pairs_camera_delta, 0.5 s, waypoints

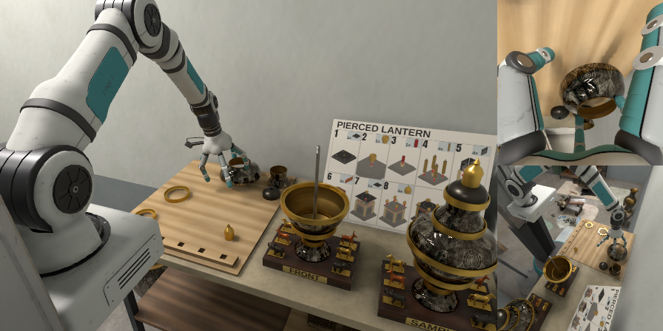R -81 12 1164, 22 80 56, 84 -45 30, 130, tips 0 -71 147, 113 -37 129, 44 59 146, -45 59 146, -113 -36 129. Base. Camera 641, -5 -88 -48

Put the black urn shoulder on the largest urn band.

position x=+0 y=-8 z=-5 rotation rx=+0.0 ry=+0.1 rz=-0.2 grip=-16 thumb thumb_x=+0 thumb_y=+0 thumb_z=+0 index index_x=+1 index_y=+0 index_z=+0 middle middle_x=-14 middle_y=-4 middle_z=+1 ring ring_x=+16 ring_y=-4 ring_z=+1 little little_x=+0 little_y=+0 little_z=+0 | base forward=+0 left=+0 turn_left=+0.0
